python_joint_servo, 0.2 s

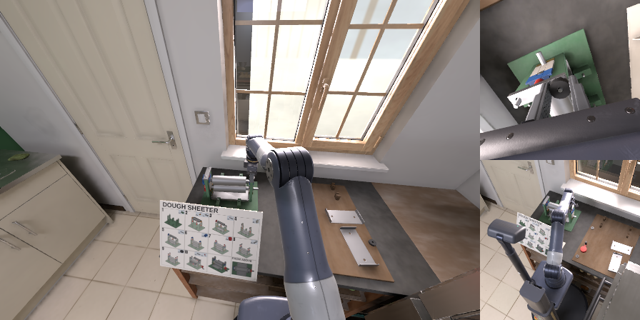R joints -15 56 49 0 75 110, 643 163 201, 0 1 -100, -100 7 0, 29. Torso joints 559. Base. Camera 28 163 798, 78 8 -61, 10 -99 0
arm.servo_j([-0.268, 0.981, 0.852, 0.008, 1.302, 1.911])
arm.gripper.move(0.029)
torso.move(0.559)
base.move(0.000, 0.000, 0.000)

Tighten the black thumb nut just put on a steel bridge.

arm.servo_j([-0.268, 0.980, 0.856, 0.008, 1.301, 1.919])
arm.gripper.move(0.044)
